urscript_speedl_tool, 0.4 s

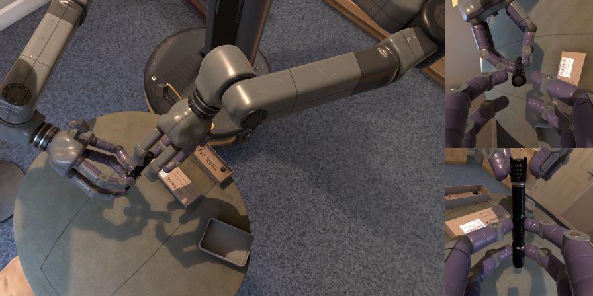R -143 793 243, 85 37 -36, -16 -48 -86, 11, tips 23 -15 175, 22 15 175, -22 16 175, -22 -18 175. L -73 717 260, -50 79 -34, 54 60 59, 31, tips 22 25 176, 22 -25 176, -22 -24 176, -22 25 176. Camera 894, 9 92 39, 100 -10 0

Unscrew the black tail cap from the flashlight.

speedl(in_tool([0.000, 0.000, 0.000, 0.00, 0.00, 0.00]), a=5) # right
rq_move(255) # right
set_thumb([0.000, 0.000, 0.000]) # right
set_index([0.000, 0.000, 0.000]) # right
set_middle([0.000, 0.000, 0.000]) # right
set_ring([0.000, 0.000, 0.000]) # right
speedl(in_tool([0.000, -0.010, 0.000, -0.01, 0.00, 0.42]), a=5) # left
rq_move(202) # left
set_thumb([0.000, 0.000, 0.000]) # left
set_index([0.000, 0.000, 0.000]) # left
set_middle([0.000, 0.000, 0.000]) # left
set_ring([0.000, 0.000, 0.000]) # left
